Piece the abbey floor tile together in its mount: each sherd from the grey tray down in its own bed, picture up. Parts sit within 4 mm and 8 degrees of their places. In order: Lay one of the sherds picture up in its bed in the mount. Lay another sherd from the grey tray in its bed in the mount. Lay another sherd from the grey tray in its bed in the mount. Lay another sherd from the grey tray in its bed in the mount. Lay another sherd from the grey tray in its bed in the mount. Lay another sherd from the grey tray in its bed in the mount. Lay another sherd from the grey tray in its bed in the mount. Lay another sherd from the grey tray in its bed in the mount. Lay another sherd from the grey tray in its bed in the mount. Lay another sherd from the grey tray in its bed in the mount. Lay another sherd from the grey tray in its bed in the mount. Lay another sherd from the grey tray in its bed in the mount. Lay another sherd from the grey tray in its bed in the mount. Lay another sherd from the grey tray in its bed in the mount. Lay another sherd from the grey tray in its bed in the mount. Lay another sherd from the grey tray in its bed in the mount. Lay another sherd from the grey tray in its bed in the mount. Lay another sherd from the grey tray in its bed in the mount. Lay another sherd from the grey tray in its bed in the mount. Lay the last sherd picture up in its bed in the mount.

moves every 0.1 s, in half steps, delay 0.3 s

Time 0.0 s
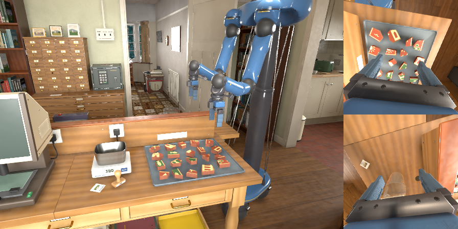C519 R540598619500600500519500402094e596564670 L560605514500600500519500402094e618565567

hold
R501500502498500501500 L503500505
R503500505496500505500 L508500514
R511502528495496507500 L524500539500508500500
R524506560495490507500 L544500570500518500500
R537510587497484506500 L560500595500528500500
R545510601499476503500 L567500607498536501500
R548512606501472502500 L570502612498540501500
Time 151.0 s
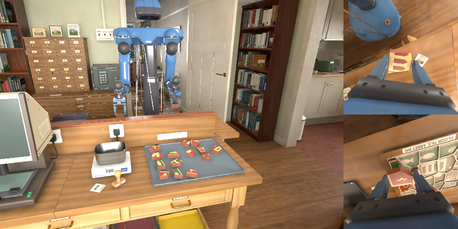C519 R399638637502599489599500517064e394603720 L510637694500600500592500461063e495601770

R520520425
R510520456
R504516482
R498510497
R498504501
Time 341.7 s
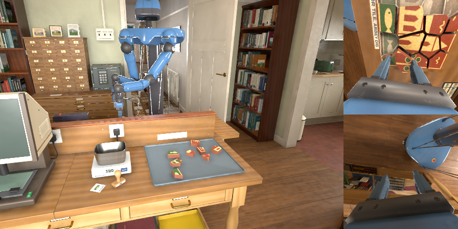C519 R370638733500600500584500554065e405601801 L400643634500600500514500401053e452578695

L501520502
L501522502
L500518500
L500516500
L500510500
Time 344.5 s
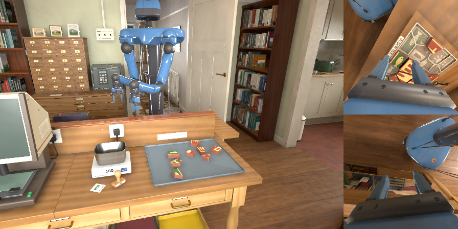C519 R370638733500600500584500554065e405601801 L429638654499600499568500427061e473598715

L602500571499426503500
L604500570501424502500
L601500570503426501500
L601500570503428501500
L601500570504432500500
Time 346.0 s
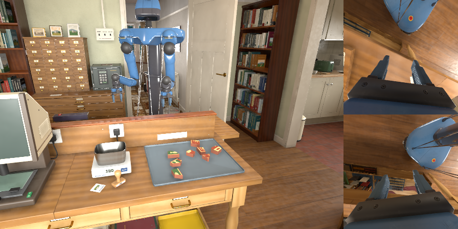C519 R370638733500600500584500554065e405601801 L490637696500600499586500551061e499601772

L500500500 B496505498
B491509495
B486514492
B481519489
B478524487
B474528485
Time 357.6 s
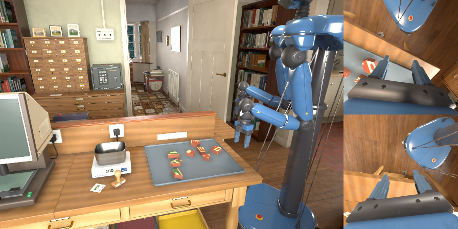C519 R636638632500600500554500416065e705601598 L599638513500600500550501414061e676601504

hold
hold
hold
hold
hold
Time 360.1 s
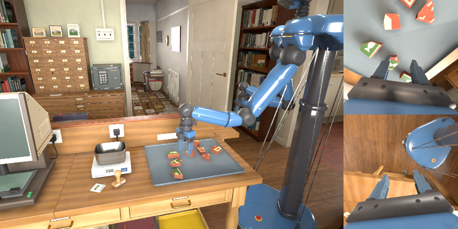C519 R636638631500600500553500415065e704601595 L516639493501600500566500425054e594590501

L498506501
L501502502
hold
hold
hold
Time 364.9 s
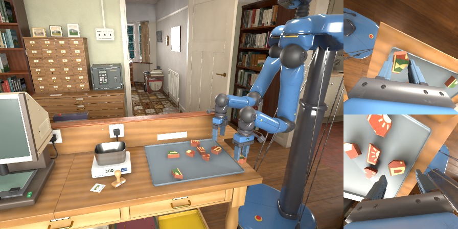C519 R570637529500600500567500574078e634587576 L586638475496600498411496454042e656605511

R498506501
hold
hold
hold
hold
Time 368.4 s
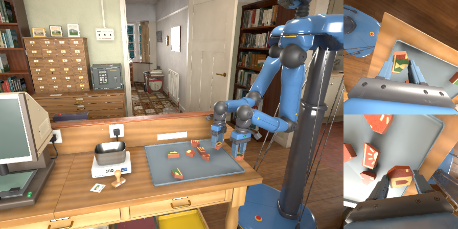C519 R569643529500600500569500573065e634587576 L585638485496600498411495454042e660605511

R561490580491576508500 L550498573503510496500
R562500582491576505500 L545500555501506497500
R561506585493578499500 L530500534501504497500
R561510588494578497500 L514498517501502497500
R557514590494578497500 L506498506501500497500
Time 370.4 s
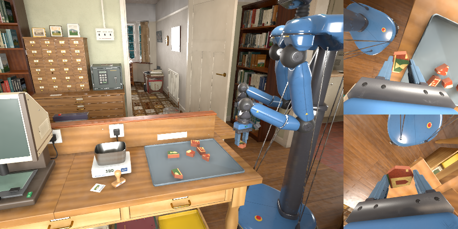C519 R631637622499600499465498406065e706601601 L599637514500600500407500463042e675601501

R503500510
hold
hold
hold
B500498501
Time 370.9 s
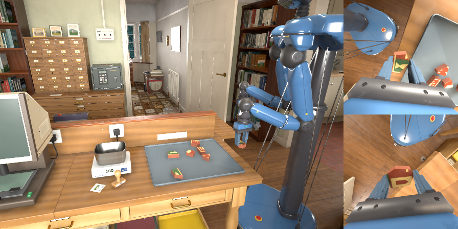C519 R637637633500600500454500411065e704601594 L599637514500600500407500463042e675601501

B499492505
B497484510
B495475515
B494467519
B494460523
B493456526
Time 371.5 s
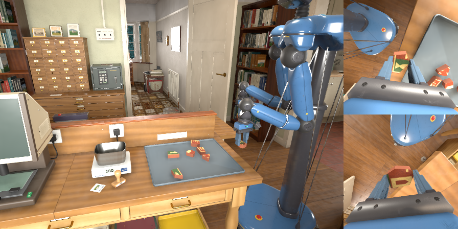C519 R637637634500600500456500410065e705601598 L601638515500600500408500461042e677601504

B493453528
B492452530
B493452530
B493453529
B493456526
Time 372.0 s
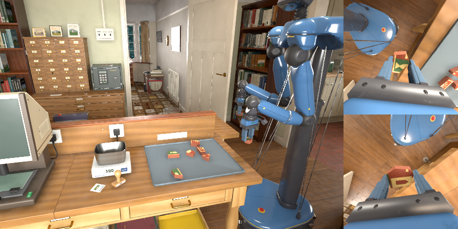C519 R640637651500600500464500407065e710601620 L614637529500600500412500453042e691601524

B493460524
B494466521
B496473517
B497480512
B498489507
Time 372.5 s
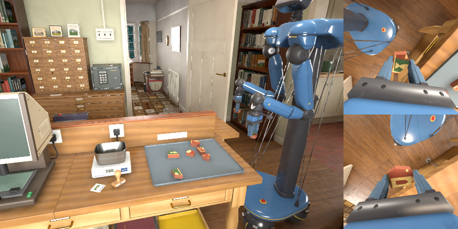C519 R641638669500600499474499403065e714601645 L628637545500600500417499444042e705601548

B499496503
B501496502
B501491504
B502485507
B503479509
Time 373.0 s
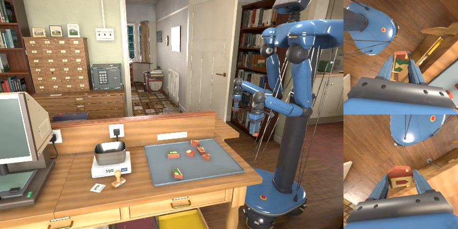C519 R640638676500600499478499402065e714601656 L633637551500600500420499441042e709601558

B504472511
B504468514
B505464517
B506460519
B507455520
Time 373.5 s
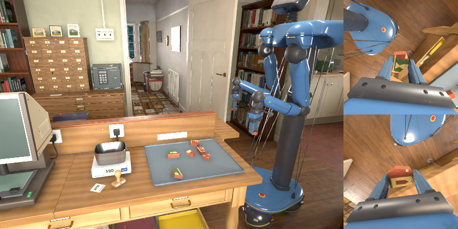C519 R637637683500600500481500402065e712601664 L633637558500600500421500438042e710601567

B508451522
B508448524
B509445525
B509442526
B510440528
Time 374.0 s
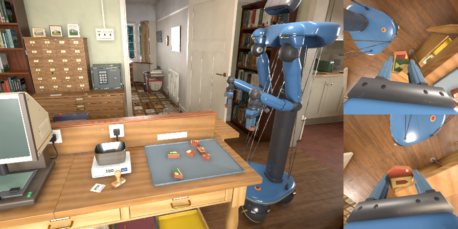C519 R628637703500600500489500401065e703601694 L635637579500600500427500432042e710601597

B510438529
B510437529
B510436529
B511435530
B511435530
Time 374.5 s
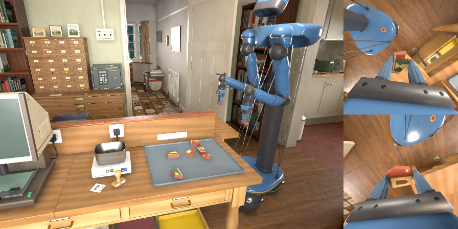C519 R616637725500600500499500400065e693601720 L634637602500600500433500425042e708601624

B511435529
B510437528
B510439528
B509440528
B509443527
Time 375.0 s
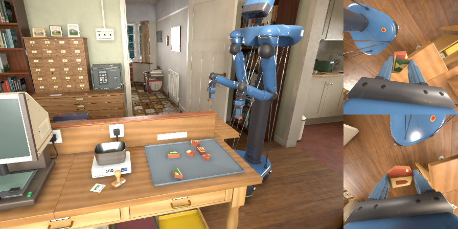C519 R598637751500600500510500401065e675601754 L631637630500600500442500418042e701601661

B509446525
B508449523
B507452521
B507456520
B506461518
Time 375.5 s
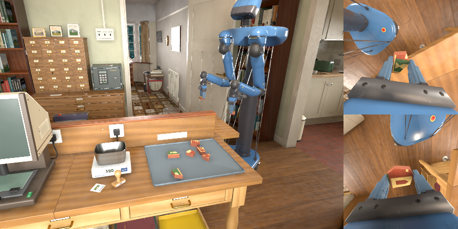C519 R578637774500600500521500402065e652601788 L624637657500600500452499412042e690601698

B505466516
B504470514
B504475511
R502498499 B503481509
B502487506
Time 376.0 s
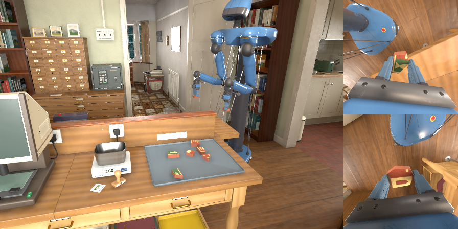C519 R565638786500600500527499404065e640601803 L618637673500600499458499409042e683601715

B501492504
B500496502
B502495504
B506489508
B511481515
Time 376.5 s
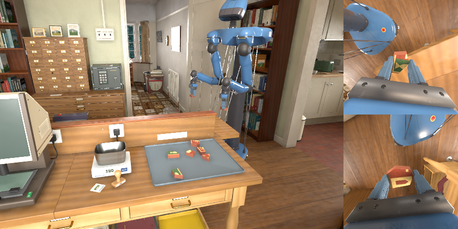C519 R559638791500600500530499405065e634601810 L615637680500600499460499408042e678601724

B515473521
B520466526
B523460531
B526456535
B529452539
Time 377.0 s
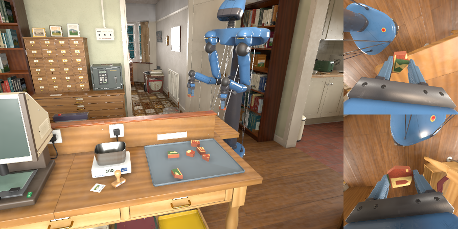C519 R552637792500600500535500406065e624601815 L613638683499600500464500407042e673601730

B532448542
B534445545
B535442547
B536441548
B536441548
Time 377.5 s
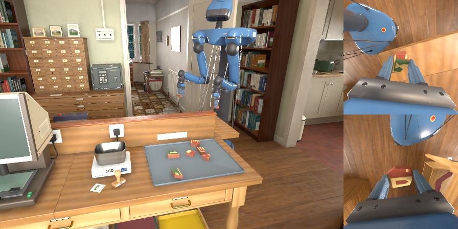C519 R523637793500600500547500412065e592601826 L599637694500600500478500403042e652601749

B535442547
B534444546
B533446544
B531449541
B527454537
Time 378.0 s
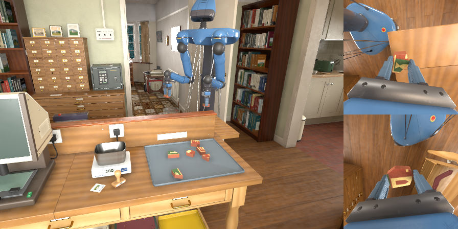C519 R487637789500600500562500422065e549601833 L579637705500600499496499400042e622601768

B524459533
B521464529
B517470524
B513477519
B509484513
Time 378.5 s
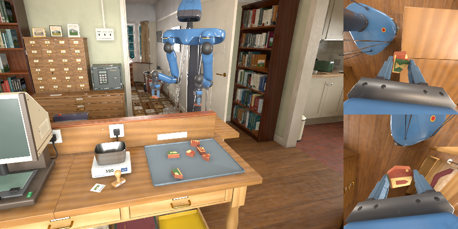C519 R457638779501600500574499432065e513601833 L561637710500600500511500401042e594601780

B505492506
B503496503
B508494507
B516488515
B526481523
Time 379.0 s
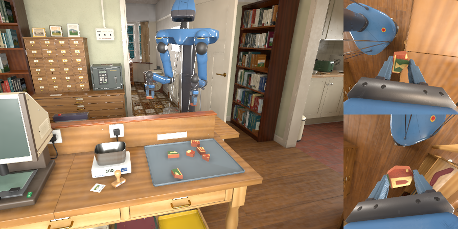C519 R445638774501600500578499437065e497601831 L554637712500600500517500401042e582601784

B533475528
B538471532
B540470534
B539471535
B537474533
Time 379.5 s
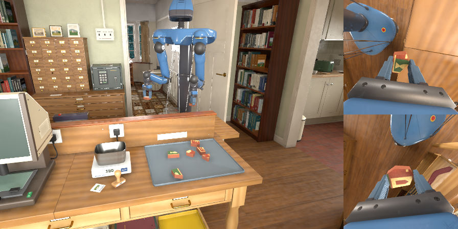C519 R437637764500600500582500442065e484601824 L549637708500600499524499403042e572601782

B532477529
B527481524
B519486518
B510492510
hold
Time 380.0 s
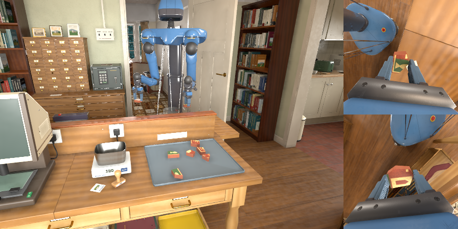C519 R418638740500600500588500453065e458601806 L536637699500600500535500407042e550601775

hold
hold
hold
hold
hold
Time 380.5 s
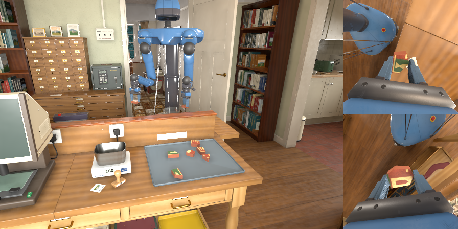C519 R414637733500600500590500456065e452601800 L534637697500600500539500408042e545601773

hold
hold
hold
hold
L491500496
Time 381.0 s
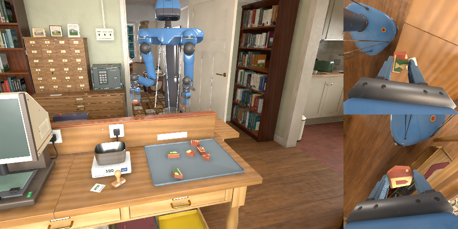C519 R414638733500600500590500456065e452601800 L533637697500600500539500408042e545601773

L478500489498504501500
L453500474496516500500
L427500460496530500500
L409500452497548502500
L399500447497562502500
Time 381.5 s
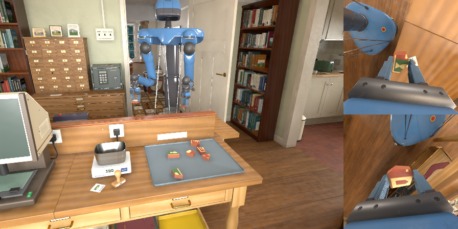C519 R414637733500600500590500456065e452601800 L532638696500600499538499407042e546601772

L394500445498570501500
L395500447498572501500
L397500448498572501500
L397500448499572498500
L396500446501570497500
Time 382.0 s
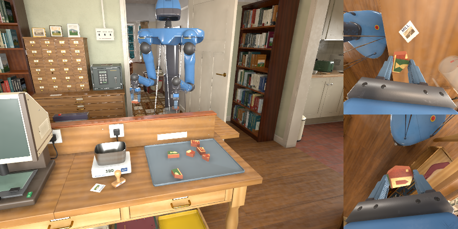C519 R414637733500600500590500456065e452601800 L504638682499600496484496401042e542606747

L396500446503570496500
L396500446503572498500
L397500448503572498500
L400502448502566499500
L403504449498556501500
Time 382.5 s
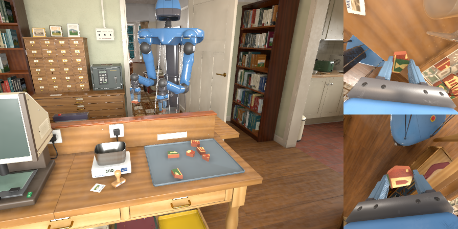C519 R414637733500600500590500456065e452601801 L479639669499600498431498428042e528604729

L418512456498536501500
L438520466498518501500
L463520479
L486516492
L499510498
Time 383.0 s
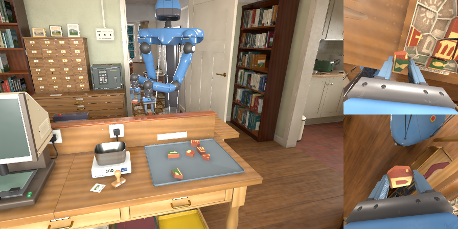C519 R414637733500600500590500456065e452601800 L451641655501600500403501475042e506592710

L502504499
hold
hold
hold
hold
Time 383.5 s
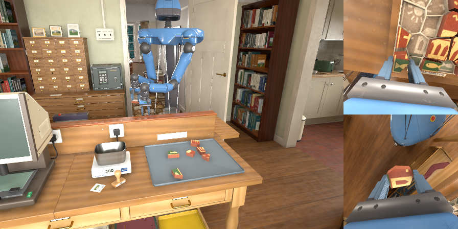C519 R414637733500600500590500456065e452601800 L447644653500600499403500476042e505591709

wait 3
L499508498
L499518498
L499522498
L500522500
L500518500
